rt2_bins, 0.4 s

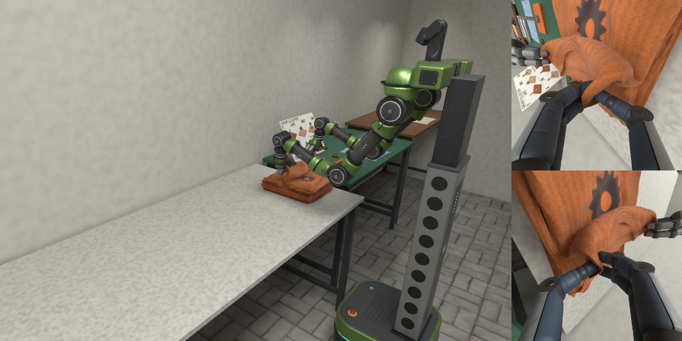R 648 -98 946, 9 73 -68, -4 69 73, 0, tips 0 -6 140, 12 8 144, -12 8 144. L 642 119 948, 16 -72 -67, 0 68 -73, 0, tips 0 5 142, 12 -9 145, -12 -6 144. Base. Camera -377 1723 1670, 57 -74 -36, -79 -62 3

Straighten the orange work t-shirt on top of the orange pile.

0 148 127 128 131 130 131 255 128 128 128 128 128 128 128 128 128 147 132 127 126 129 124 255 128 128 128 128 128 128 128 128 128 128 128 128
